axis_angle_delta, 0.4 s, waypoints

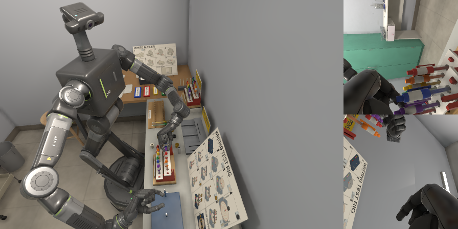R 459 -430 234, 97 21 16, -26 87 42, 9, tips 15 30 124, 16 64 125, 6 44 74, -10 41 66, -21 39 60. L 394 -150 167, 27 -71 -66, 93 38 -3, 1, tips 16 -35 124, 16 -58 125, 7 -45 63, -10 -43 56, -22 -42 51. Base. Camera 599 -689 928, -21 71 -67, 97 25 -4

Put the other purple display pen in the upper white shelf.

right position: 0.0 0.0 0.0; rotation: -0.91 -0.02 0.41 0.1; gripper: 0.9; thumb: 0.0 0.0 0.0; index: -0.1 0.0 0.0; middle: 0.0 0.0 0.0; ring: 0.0 0.0 0.0; little: 0.0 0.0 0.0
left position: 0.0 0.0 0.0; gripper: 0.7; thumb: 0.0 0.4 0.0; index: -0.1 -0.5 0.0; ring: 0.1 0.1 0.0; little: 0.0 0.0 0.0
base: 0.0 0.0 0.0
